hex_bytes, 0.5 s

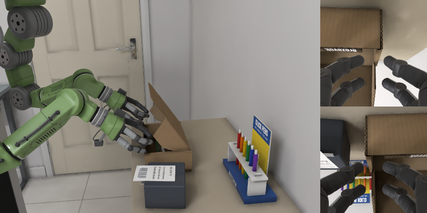R -62 420 796, 81 59 7, -9 0 100, 26, tips 19 -21 146, 18 21 147, -18 21 146, -18 -20 146. L -82 419 1005, 80 60 8, -10 1 100, 27, tips 19 21 147, 18 -21 147, -18 -21 146, -18 21 146. Base. Camera 535, -1 35 94, 100 4 0

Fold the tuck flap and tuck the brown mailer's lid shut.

7578BB5EC85A8F44BACB380080080080080080080080080080080080065BAFF7A7942B7F76DB378028397FF8007B08008007B280180084C804800800800
